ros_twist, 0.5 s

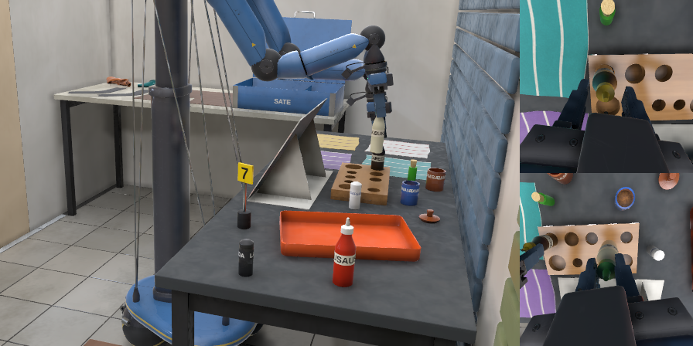R 614 -108 267, 20 3 -98, 15 -99 0, 25. L 618 82 150, 20 -4 -98, -19 -98 0, 48. Base. Camera 654 -1822 568, -22 93 -29, 97 24 4

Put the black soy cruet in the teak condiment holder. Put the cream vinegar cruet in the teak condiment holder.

right_twist: {linear: {x: 0.006, y: 0.063, z: -0.067}, angular: {x: 0.00, y: 0.00, z: 0.01}}
right_gripper: {position: 0.019}
left_twist: {linear: {x: -0.014, y: 0.038, z: 0.099}, angular: {x: 0.00, y: 0.00, z: 0.00}}
left_gripper: {position: 0.048}
cmd_vel: {linear: {x: 0.000, y: 0.000}, angular: {z: 0.000}}
